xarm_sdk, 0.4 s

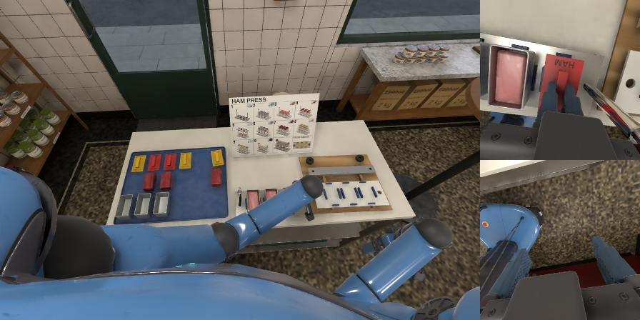R 317 -444 982, 0 0 -100, 23 -97 0, 94. L 470 -138 946, 25 6 -97, 23 -97 0, 13. Base. Camera 99 13 1744, 54 10 -84, 19 -98 0
right.set_servo_cartesian([316.8, -444.1, 981.7, -179.8, 0.0, 13.6])
right.set_gripper_position(850)
left.set_servo_cartesian([469.8, -138.0, 946.2, -179.9, -15.1, 13.6])
left.set_gripper_position(118)
base.move(0.0, 0.0, 0.0)

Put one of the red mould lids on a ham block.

right.set_servo_cartesian([316.7, -444.0, 981.8, -179.8, 0.0, 13.6])
left.set_servo_cartesian([470.1, -138.1, 945.8, -179.9, -15.1, 13.5])
left.set_gripper_position(271)
